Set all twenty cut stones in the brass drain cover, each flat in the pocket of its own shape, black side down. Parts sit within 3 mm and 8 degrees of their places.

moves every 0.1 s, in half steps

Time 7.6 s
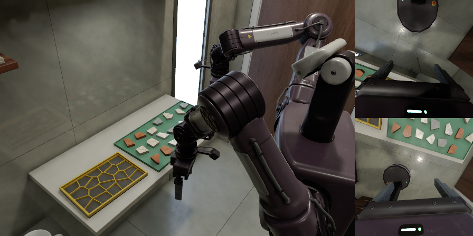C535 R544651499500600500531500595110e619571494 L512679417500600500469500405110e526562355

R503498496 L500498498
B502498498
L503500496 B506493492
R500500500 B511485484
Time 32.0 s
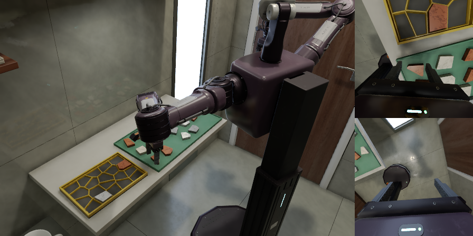C535 R622651615500600500583500556110e679571566 L481717490500600500446500584064e487621421

L528504527500482500500
L518502515500490500500
L509500508500494500500
hold
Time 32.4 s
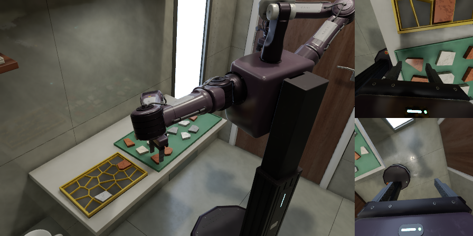C535 R622651615500600500583500556110e679571565 L484717493499600500440500580064e483622425

hold
hold
L502500498
L502502498
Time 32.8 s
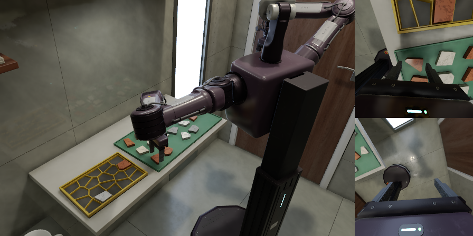C535 R622651615500600500583500556110e679571565 L484717493500600500440500580064e483622425

L500510498
L500520498
L502520500
L502512500
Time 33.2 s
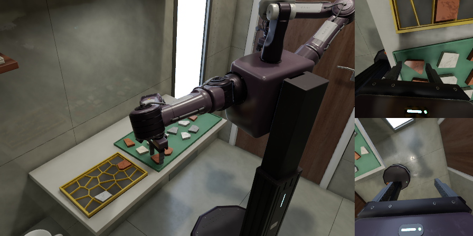C535 R622651615500600500583500556110e679571565 L484721493500600500440500580064e482623426

L500504498
hold
hold
L502498500500502500480
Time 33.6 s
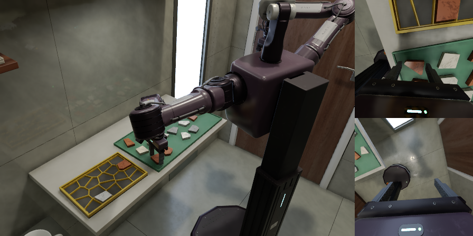C535 R622651615500600500583500556110e679571565 L484721493500600500440500580064e482623426

hold
L500500500502500500500
L500500498
hold
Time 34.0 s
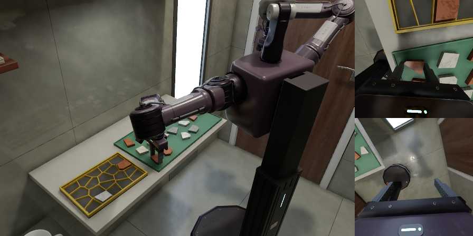C535 R622651615500600500583500556110e679571565 L484721494500600501440499580052e483623426

hold
hold
hold
L502486498
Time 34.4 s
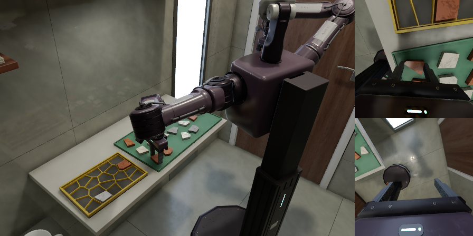C535 R622651615500600500583500556110e679571565 L484721493500600500440500580052e483623426

L501474496500498500500
L495470493500492500500
L488470488500484500500
L477476480500472500500
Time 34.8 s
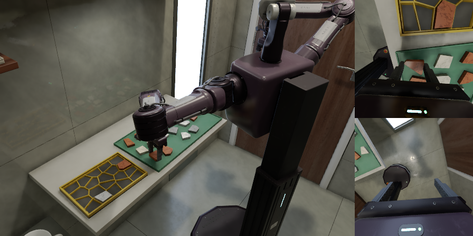C535 R622651615500600500583500556110e679571565 L482715491500600500433499575052e485622423

L464484473500460500500
L454490463500448500500
L445494456500438500500e524500478
L442496451500432500500e524496480
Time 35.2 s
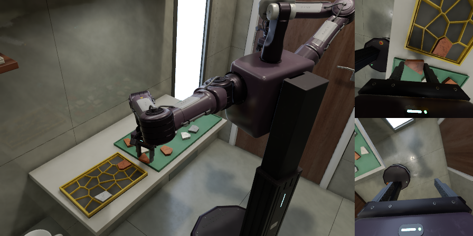C535 R622651615500600500583500556110e679571566 L473713485500600500412500547052e491620417

L440498449500428500500e519490485
L438498448500428500500e514492490
L438498450500428502500
L438500450500428502500
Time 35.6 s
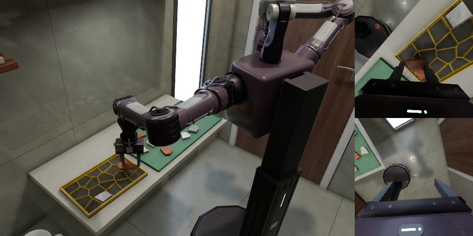C535 R622651615500600500583500556110e679571565 L457713472500600500401500486052e494619414

L438502450500430500500
L442504451500432500500
L445506454500436500500
L452508461500444502500
